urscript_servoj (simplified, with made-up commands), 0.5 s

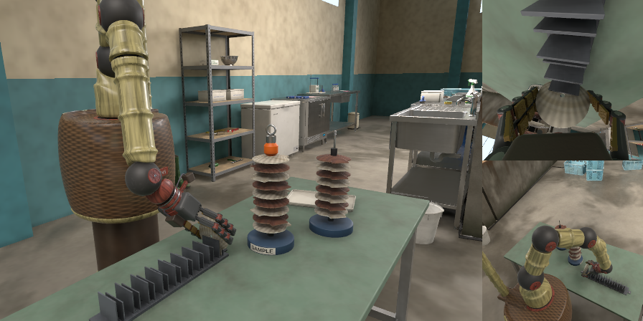R joints 38 30 76 55 59 51 3, 494 -133 63, 27 63 -73, -96 13 -25, 103. Torso joints 371. Base. Camera 986 -879 490, -46 85 -24, 88 47 -2
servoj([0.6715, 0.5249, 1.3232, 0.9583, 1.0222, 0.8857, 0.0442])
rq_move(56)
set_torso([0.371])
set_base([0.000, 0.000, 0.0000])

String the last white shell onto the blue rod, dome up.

servoj([0.6716, 0.3667, 1.3132, 1.0785, 0.9907, 0.9111, 0.0948])
rq_move(73)
set_base([0.000, 0.000, -0.0002])
